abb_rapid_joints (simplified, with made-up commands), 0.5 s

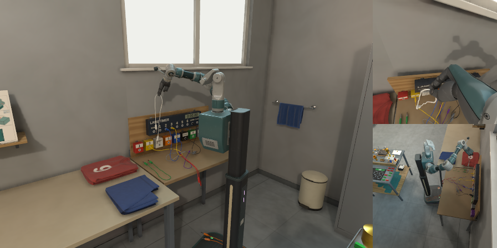R joints 134 27 -102 83 -93 91 -76, 607 -68 1331, 26 27 -93, 70 -71 -1, 0, tips 15 40 125, 22 47 124, 8 48 125, -10 43 56, -22 42 51. Torso joints 706. Base. Camera -601 1145 1556, 59 -76 -26, -79 -61 0
MoveAbsJ [134.0,27.0,-101.6,83.2,-92.5,90.9,-75.7], v10, fine, tool0;
g_MoveTo 0.0;
Set_thumb [14.5,40.0,124.5];
Set_index [21.9,46.7,124.4];
Set_middle [8.0,48.3,125.3];
Set_ring [-10.1,42.8,55.7];
Set_little [-21.8,41.5,50.8];
Set_torso [706.2];
Set_base [0.0,0.0,0.0];

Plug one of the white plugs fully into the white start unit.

MoveAbsJ [137.7,27.6,-100.8,79.1,-90.9,91.9,-78.7], v150, fine, tool0;
Set_thumb [17.3,61.9,115.6];
Set_index [20.7,38.4,121.4];
Set_middle [5.5,39.5,120.0];
Set_ring [-10.7,42.2,56.0];
Set_little [-21.3,41.0,51.5];
